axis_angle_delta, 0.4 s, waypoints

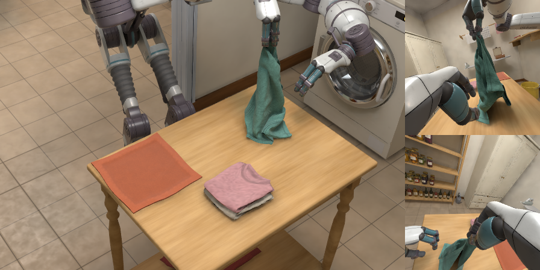R 686 145 1140, 8 15 -99, 92 -40 1, 0, tips 20 52 153, 30 63 155, 4 59 153. L 718 276 938, -7 -56 -82, -45 76 -48, 32, tips 22 -33 153, 30 -84 154, 6 -86 154. Base. Camera 1913 -742 2073, -66 36 -66, 45 89 3

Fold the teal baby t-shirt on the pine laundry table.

right position: 0.0 0.0 0.0; thumb: 0.6 3.8 -1.9; index: -0.2 -2.7 -1.4; middle: 0.3 -1.0 -0.6
left position: -0.1 -0.8 0.7; rotation: -0.10 0.99 -0.09 14.5; gripper: 3.4; thumb: 0.0 0.2 0.0; index: 0.0 -0.1 0.0; middle: 0.0 0.0 0.0
base: 0.0 0.0 0.0
